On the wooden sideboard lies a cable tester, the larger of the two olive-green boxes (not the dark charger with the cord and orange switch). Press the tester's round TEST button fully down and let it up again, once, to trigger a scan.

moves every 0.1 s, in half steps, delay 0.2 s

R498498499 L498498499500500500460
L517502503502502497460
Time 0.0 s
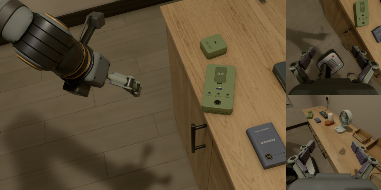C555 R555617189529537588595504468106e465562143 L466627349522593531592490463106e392528358

L546508509506506490460
L582514515509508485460
L610520516511510481460
L629526516510512480460
L638532516510512480460
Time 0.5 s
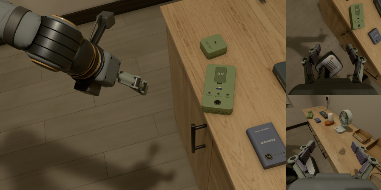C555 R555617189529537588595504468106e465562143 L471628350526591532591488461079e387538350

L642536517511514478460
L642542517513514480465
L637550518513514480500
L631560517511512478500
L614570516511512478500
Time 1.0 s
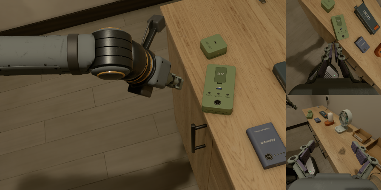C555 R555617189529537588595504468106e465562143 L499636355540584536585479452000e396567326

L596576512511512478500
L570574508511512481500
L547566503510510483500
L527550502507508488500
hold
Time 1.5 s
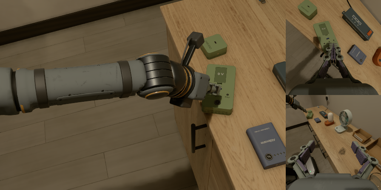C555 R555617189529537588595504468106e465562143 L519650358553576538578473444000e415577315

hold
hold
hold
hold
hold
hold
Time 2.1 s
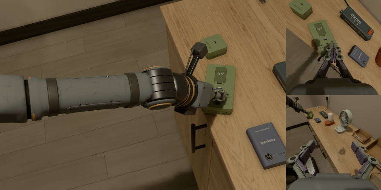C555 R555617189529537588595504468106e465562143 L522655358557572538576471441000e420578313

hold
L496496502
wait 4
L498502499
L500508500
L500512500
L499514502
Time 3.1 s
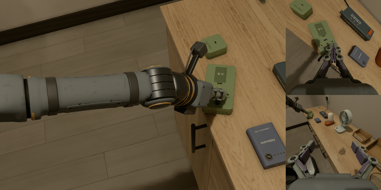C555 R555617189529537588595504468106e465562143 L522655358557572538576471441000e420578313

L499514502
L499514502
L499514502
L497514501
L497514501
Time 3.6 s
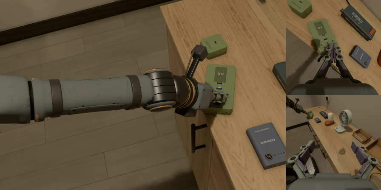C555 R555617189529537588595504468106e465562143 L522657358557572538576471441000e421578313

L497514501
L497514501
L497516501
L497522501
L497526501
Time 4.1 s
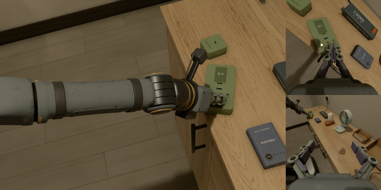C555 R555617189529537588595504468106e465562143 L522660358558572539576471441000e423578312

L499500502497500501500
hold
hold
hold
hold
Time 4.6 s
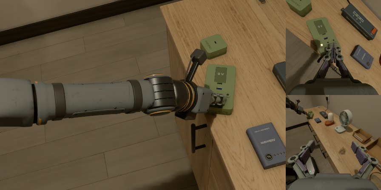C555 R555617188529537588595504468106e465563144 L522660358558571539575471441000e423578312

hold
L494488499
L494470499
L490442496
L488420493
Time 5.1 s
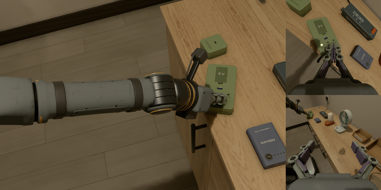C555 R555617189529537588595504468106e465562143 L522659358558572538575471441000e423578312

L486432492
hold
hold
L500494500500500500500
hold
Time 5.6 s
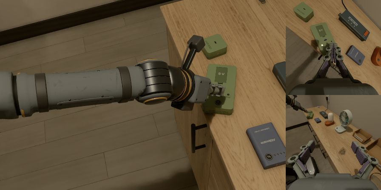C555 R555617189528537588595504468106e465562143 L520648357558572538576471441000e415577314

hold
L487468494500500500540
L477440488500500500540
L463414480500500500540
L454408472500500500540
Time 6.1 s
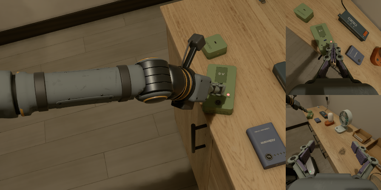C555 R555617189529537588595504468106e465562143 L520647357558572538576471441000e415577314

L452416471500500500540
L457434474500500500540
L471458482500500500540
L485478491500500500540
L493490496500500500540
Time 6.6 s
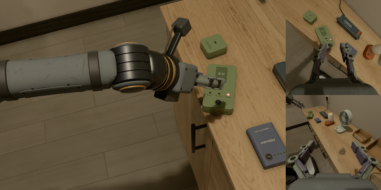C555 R555617189528537588595504468106e465562143 L514633353557572538576471441042e402573317

L496496500500500500529
L497498501
L497498501
hold
hold
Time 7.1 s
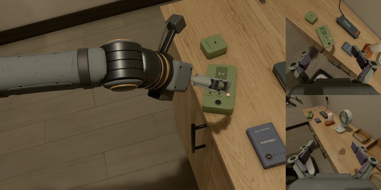C555 R555617189529537588595504468106e465562143 L511629351557572538576471441106e399572317

hold
hold
hold
hold
hold
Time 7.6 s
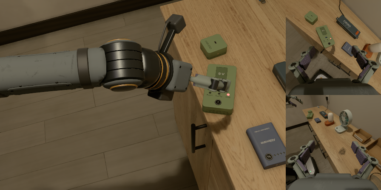C555 R555617189529537588595504468106e465562143 L511629351557572538576471441106e399572317

hold
hold
hold
hold
hold
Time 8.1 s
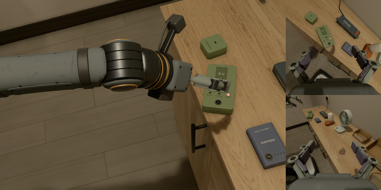C555 R555617189529537588595504468106e465562143 L511629351557572538576471441106e399572317

done
